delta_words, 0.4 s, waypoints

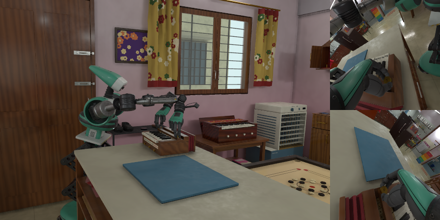R 85 352 1513, 0 100 0, -31 0 -95, 14, tips 9 34 123, 25 61 125, 6 65 125, -10 43 56, -22 42 51. L -28 350 1759, 0 100 0, 63 0 78, 15, tips 21 -32 124, 24 -63 126, 5 -61 125, -10 -42 56, -22 -41 51. Base. Camera 466, 0 13 99, 100 -2 0

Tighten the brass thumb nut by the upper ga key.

R left 2 up 2 away 1 tipaway 0 open 4t499498500i500502500m500501500r500499501l501499501 L left 1 up 2 away 1 ccw 1 open 4t500501500i500498500m499498500r501500500l501500500 B500500500
